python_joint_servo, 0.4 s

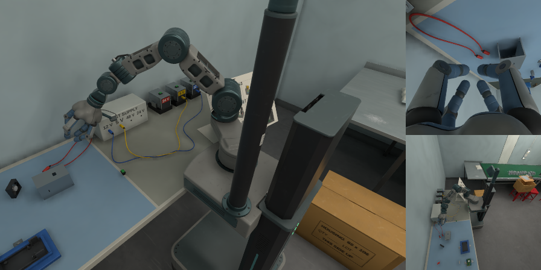R joints 32 -71 39 88 -18 13 -61, 599 364 138, 27 60 -75, -42 78 47, 29, tips 0 -24 158, 24 0 158, 0 24 158, -23 0 157. Torso joints 587. Base. Camera -248 555 735, 51 -59 -63, -73 -68 5
arm.servo_j([0.562, -1.246, 0.687, 1.541, -0.306, 0.235, -1.062])
arm.gripper.move(0.029)
arm.move_thumb(0.000, -0.024, 0.158)
arm.move_index(0.024, 0.000, 0.158)
arm.move_middle(0.000, 0.024, 0.158)
arm.move_ring(-0.023, 0.000, 0.157)
torso.move(0.587)
base.move(0.000, 0.000, 0.000)

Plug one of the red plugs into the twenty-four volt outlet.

arm.servo_j([0.373, -1.018, 0.930, 1.167, -0.556, 0.417, -1.183])
arm.move_thumb(0.000, -0.025, 0.158)
arm.move_index(0.025, 0.000, 0.158)
arm.move_middle(0.000, 0.023, 0.158)
torso.move(0.590)
